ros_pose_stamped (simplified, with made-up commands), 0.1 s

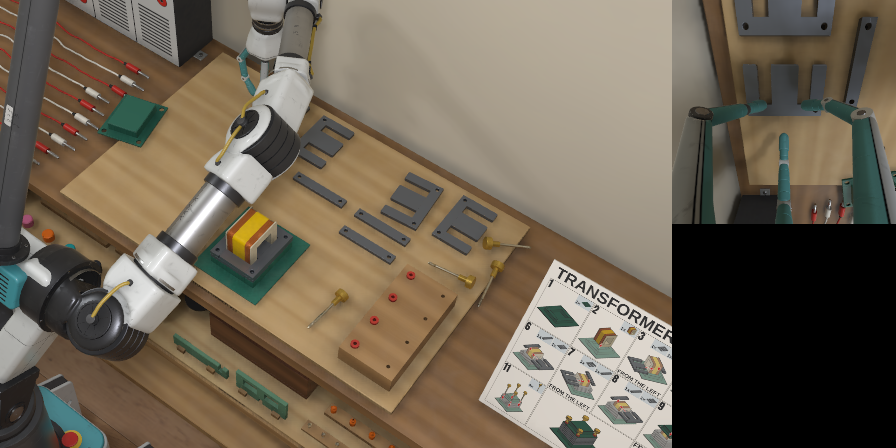R 781 -17 848, 0 0 -100, -88 48 0, 56, tips 0 -35 200, 30 17 199, -30 17 200. Base. Camera -334 -905 2343, 51 31 -80, 59 -80 6
pose: {position: {x: 0.7809, y: -0.0171, z: 0.8484}, orientation: {x: -0.509, y: 0.861, z: 0.001, w: 0.002}}
gripper: {position: 0.0559}
thumb: {thumb_x: 0.0000, thumb_y: -0.0346, thumb_z: 0.1998}
index: {index_x: 0.0296, index_y: 0.0171, index_z: 0.1992}
middle: {middle_x: -0.0297, middle_y: 0.0170, middle_z: 0.1997}
base: {forward: 0.0000, left: 0.0000, turn_left: 0.000}

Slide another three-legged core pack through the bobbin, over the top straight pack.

pose: {position: {x: 0.7809, y: -0.0172, z: 0.8302}, orientation: {x: -0.509, y: 0.861, z: 0.001, w: 0.002}}
gripper: {position: 0.0562}
thumb: {thumb_x: 0.0000, thumb_y: -0.0339, thumb_z: 0.1993}
index: {index_x: 0.0294, index_y: 0.0167, index_z: 0.1992}
middle: {middle_x: -0.0294, middle_y: 0.0167, middle_z: 0.1993}
base: {forward: -0.0002, left: 0.0000, turn_left: 0.000}
